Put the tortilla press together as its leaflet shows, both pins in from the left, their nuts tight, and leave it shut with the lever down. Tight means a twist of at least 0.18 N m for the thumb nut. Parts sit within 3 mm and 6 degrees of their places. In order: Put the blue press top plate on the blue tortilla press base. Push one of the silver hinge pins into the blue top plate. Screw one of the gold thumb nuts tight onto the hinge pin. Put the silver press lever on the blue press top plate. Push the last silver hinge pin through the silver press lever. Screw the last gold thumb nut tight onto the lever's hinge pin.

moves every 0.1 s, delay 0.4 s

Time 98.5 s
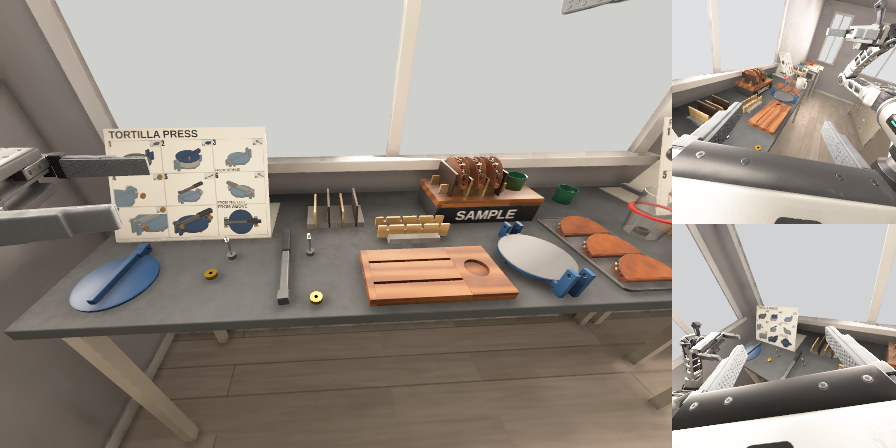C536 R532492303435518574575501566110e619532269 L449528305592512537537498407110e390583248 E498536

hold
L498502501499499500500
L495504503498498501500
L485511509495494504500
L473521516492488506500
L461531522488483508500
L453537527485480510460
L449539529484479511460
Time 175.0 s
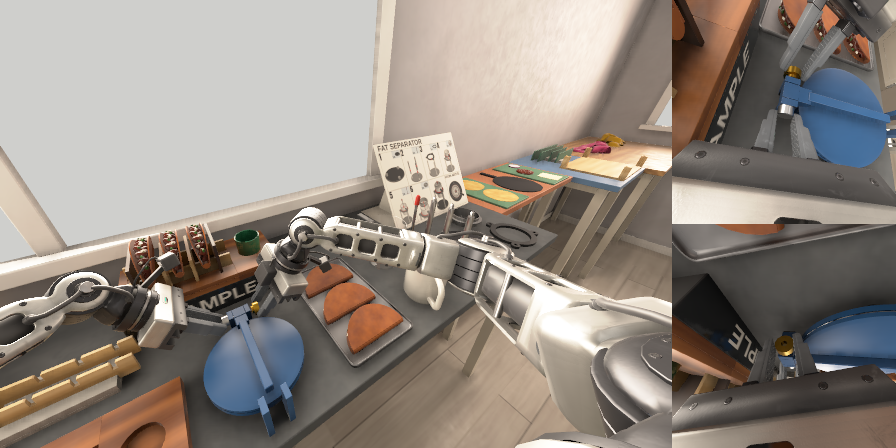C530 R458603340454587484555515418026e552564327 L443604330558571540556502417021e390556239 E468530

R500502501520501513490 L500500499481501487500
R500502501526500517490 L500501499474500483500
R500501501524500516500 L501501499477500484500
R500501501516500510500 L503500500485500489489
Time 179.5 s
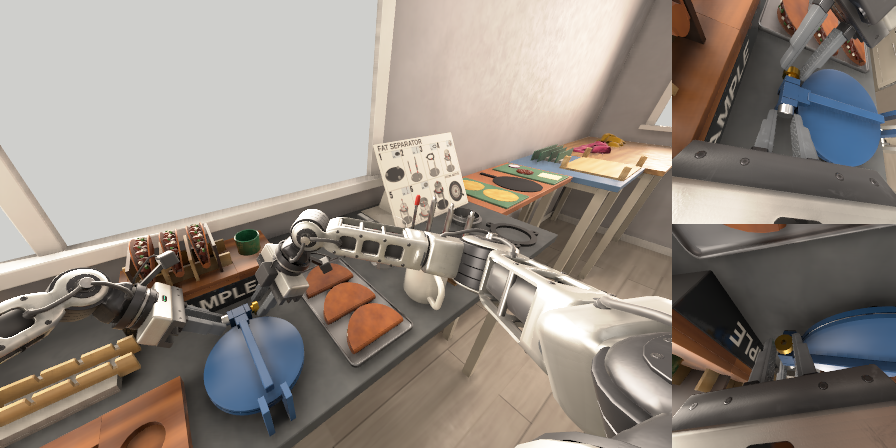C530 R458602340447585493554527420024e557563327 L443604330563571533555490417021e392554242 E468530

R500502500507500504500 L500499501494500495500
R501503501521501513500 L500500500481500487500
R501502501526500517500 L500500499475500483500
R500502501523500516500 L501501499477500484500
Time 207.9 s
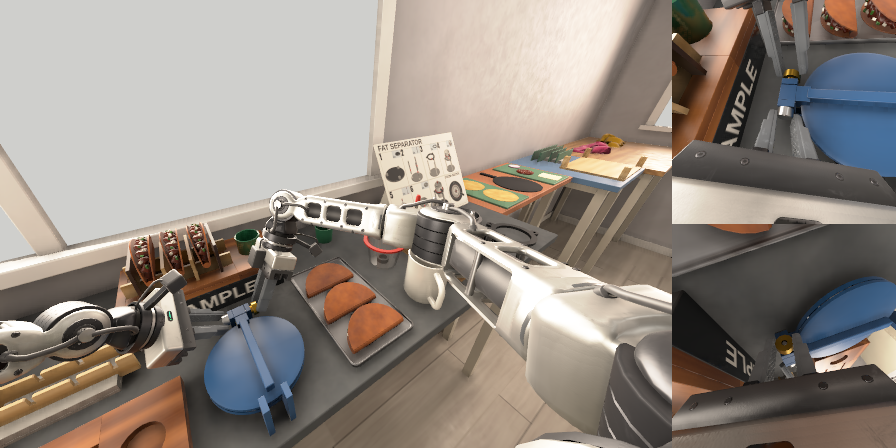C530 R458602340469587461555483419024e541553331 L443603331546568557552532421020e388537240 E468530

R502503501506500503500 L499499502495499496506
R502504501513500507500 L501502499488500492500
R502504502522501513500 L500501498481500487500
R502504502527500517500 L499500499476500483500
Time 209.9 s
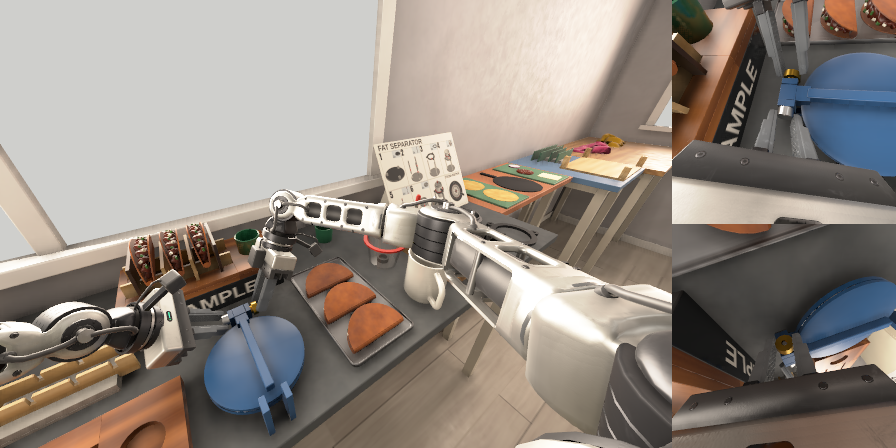C530 R458602340469587461555483418024e541552331 L443603330547567557552532421020e388537240 E468530

R502504501513500507500 L499500502489499492500
R502504502521500513500 L500501499481499487500
R502504502526500517500 L500500499475500483500
R502504501523500515500 L501500499478500484500
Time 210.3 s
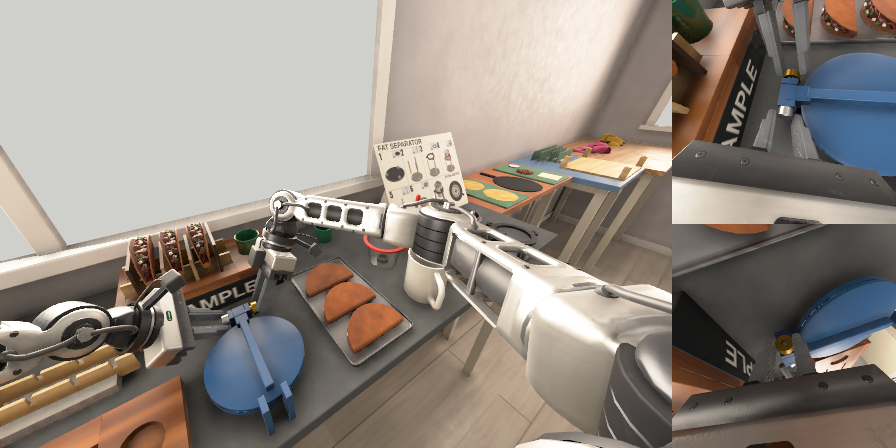C530 R458602339467587464555487418024e543553331 L443603331548568555553528420026e388538240 E468530

R501503501517500510500 L502500500486500490488
R501503501509499505500 L500501501503500503500
L498501504520499514500
L498501505529499519500
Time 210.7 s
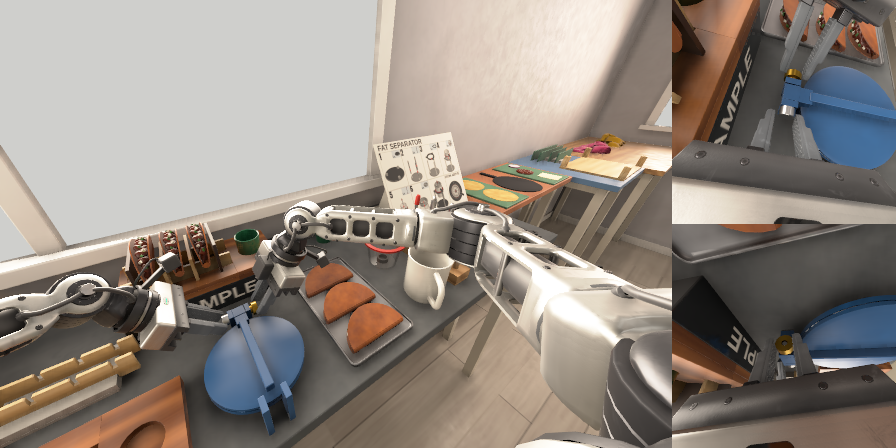C530 R458602340447585493553527420024e558553330 L443603330563570533555490417026e391546244 E468530

R501504501498500498500e499500500 L498499505528499519500e492472491
R502504501488500491500e484495504 L499498504518500512500e497477498
R502505501477500483500 L499499503508501504500e499491499
R502505501471500478500
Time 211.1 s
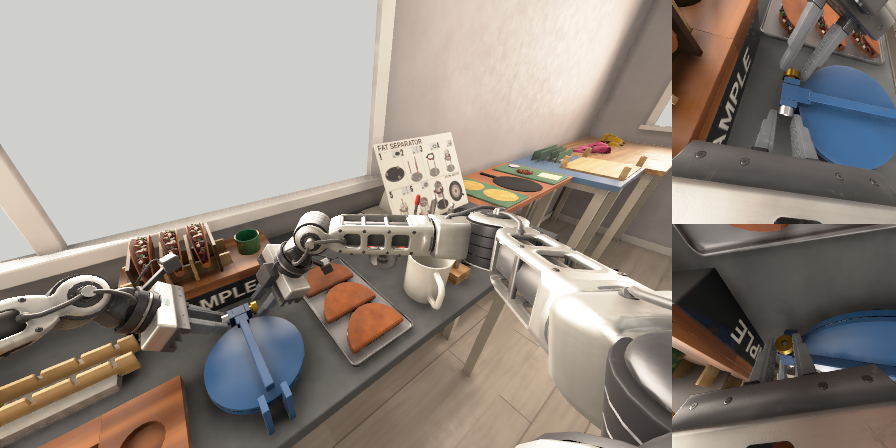C530 R458602340443582500552536423024e561554329 L443603331553571547555514418020e389542241 E468530

R502504500472500479500
R502504500483500487500
R502504500494500495500
hold
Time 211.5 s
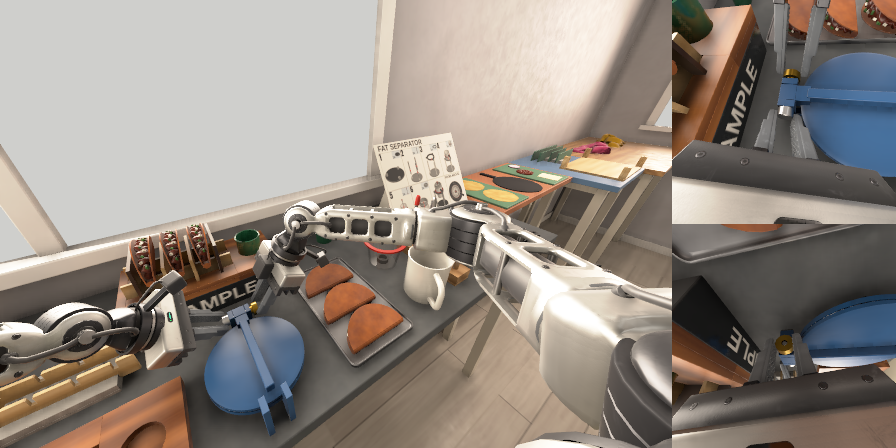C530 R458602340460588474556502417024e549552331 L443604331546567558552532421020e388537240 E468530

hold
R502504500507500503500 L499499503495499496514
R502504500514500508500 L499500502488499492506
R502505501521500513500 L499501501480499487500
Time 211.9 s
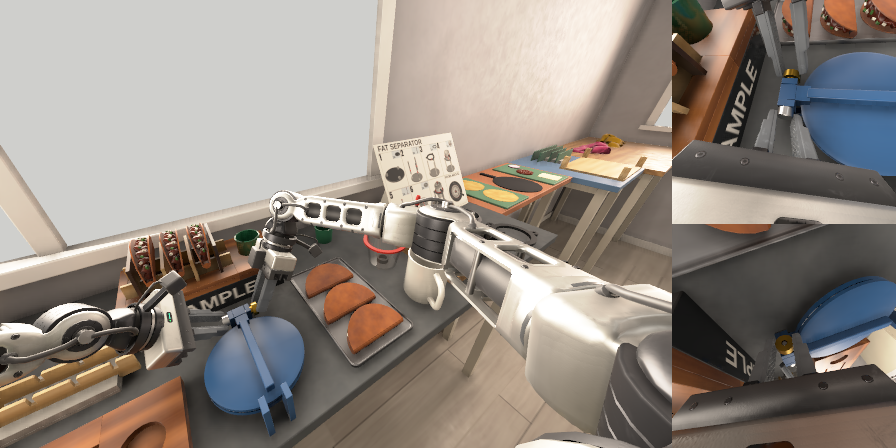C530 R458602340469586461555483418024e541552331 L443604331546567558552532421020e388537240 E468530

R502504501526500516500 L500500499476499483500
R502504501523500515500 L501499499478500484500
R501504501517500511500 L502499500486500490488
R501503501509499505500 L501501502503500502500
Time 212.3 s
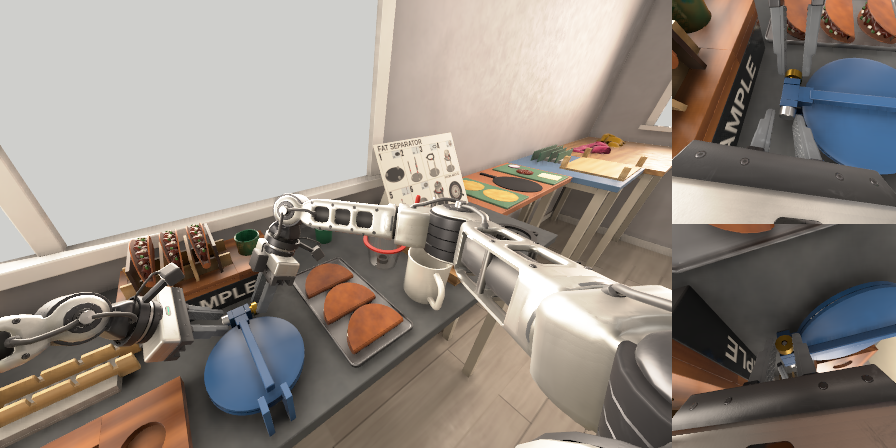C530 R458602340458588477556505417024e550552331 L443604331554571546555512417027e389543242 E468530

L499501504520499514500
L498501505529499520500
R501504501498500498500 L498499505529499519500e491472490
R501505501488500491500 L499499504519500511500e497478498
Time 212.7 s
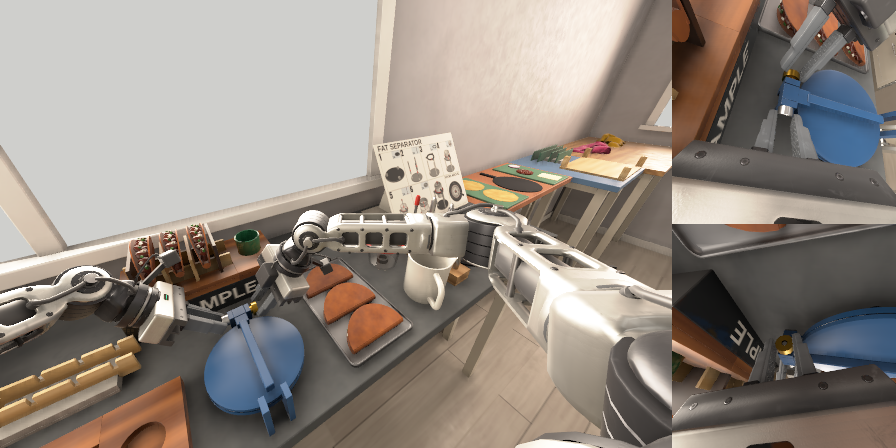C530 R458602340443582500552536422024e561553329 L443604330563571532554489417020e392546245 E468530

R502505501477500483500 Le499491499
R502505501471500478500
R502504500472500479500 L499499503
R502504500483500487500
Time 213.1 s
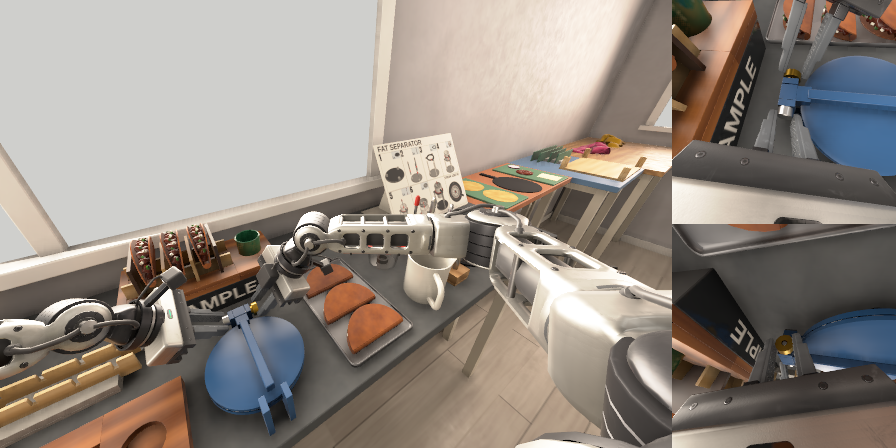C530 R458602340447584494553528420024e558553330 L443604331546568558553531421020e388537241 E468530

R502504500494500495500
hold
hold
R502504500506500503500 L499499503496500497515
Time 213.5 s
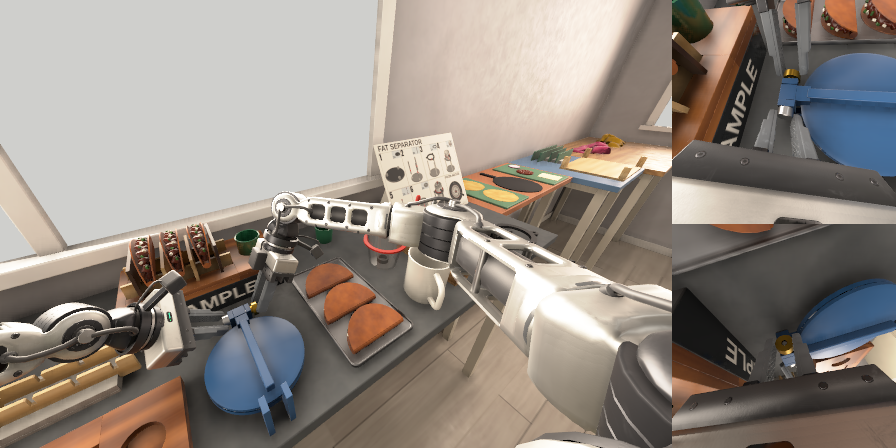C530 R458602340469587461555484418024e541552331 L443604330547567557552531421020e388537240 E468530

R502505500514500508500 L499500502488500492506
R502505501522500513500 L499501501480499487500
R502505501526500516500 L501501498476499483500
R502504501523500515500 L501499499478500485500
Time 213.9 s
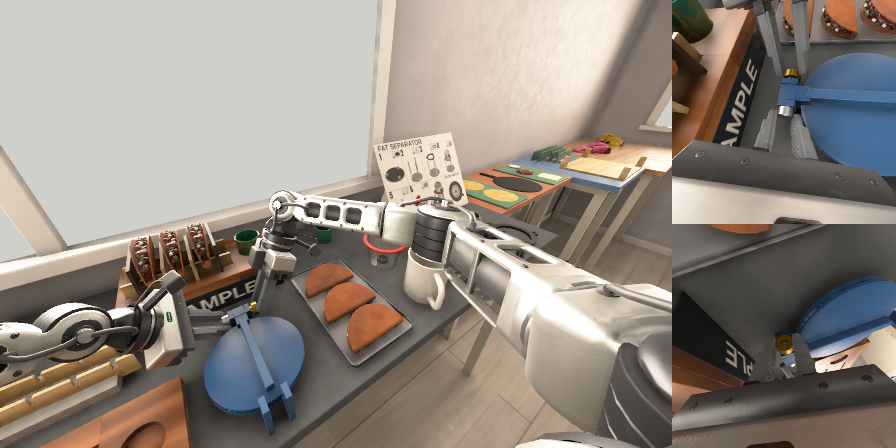C530 R458602340467587464556487418024e543552331 L443603331548568556553528420026e388538240 E468530

R502504501517500510500 L501500500486500490488
R501504501509500505500 L501501502503500502500
R501504500 L499501504520499514500
L498501505529499520500
